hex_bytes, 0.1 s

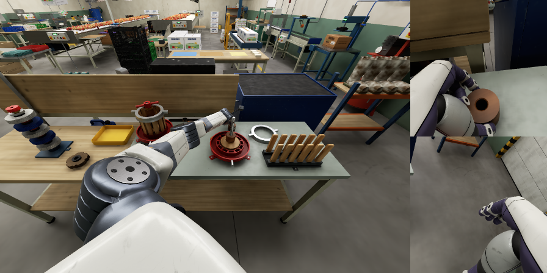R 612 99 -122, 0 100 0, 76 0 65, 96, tips 15 -12 123, 21 106 124, 4 106 125, -13 107 122, -28 104 102. L 182 614 781, 46 88 12, 26 0 -97, 29, tips 15 -14 124, 15 -74 125, 7 -43 72, -10 -40 64, -21 -39 58. Head 50 43. Camera 647, 0 68 74, 100 0 0

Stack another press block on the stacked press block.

80080080080080080000080080080080080080080080080080080080080080080084980171F800800800D958008008008008008008007FF7EA8008007F28067FB7ED800800
